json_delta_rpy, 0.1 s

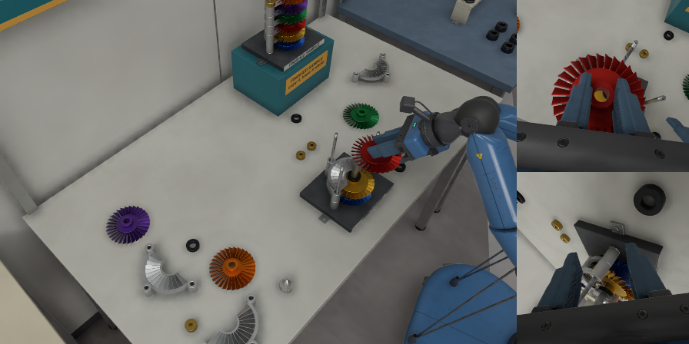R 484 -98 89, 66 25 -71, -75 23 -62, 52. L 517 69 249, 71 1 -71, 1 -100 -1, 27. Base. Camera 425 783 1004, 30 -54 -78, -88 -48 -1

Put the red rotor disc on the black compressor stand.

{"right": {"position": {"x": -1.6, "y": -2.5, "z": -2.4}, "rotation": {"roll": -9.2, "pitch": -2.3, "yaw": 7.9}}, "left": {"grip": 0.00}}
